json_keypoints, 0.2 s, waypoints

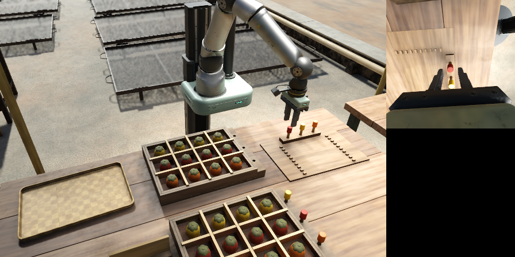R 506 136 109, 0 0 -100, -100 2 0, 36. Base. Camera 1298 -570 802, -75 29 -59, 36 93 -1
{"arm": {"points": [506.5, 135.7, 229.4, 534.0, 135.6, 109.3, 477.9, 136.5, 109.6]}, "base": [0.0, 0.0, 0.000]}

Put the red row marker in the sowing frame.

{"arm": {"points": [507.3, 141.4, 226.8, 535.3, 140.6, 106.8, 479.2, 141.5, 106.8]}, "base": [0.1, -0.1, 0.000]}
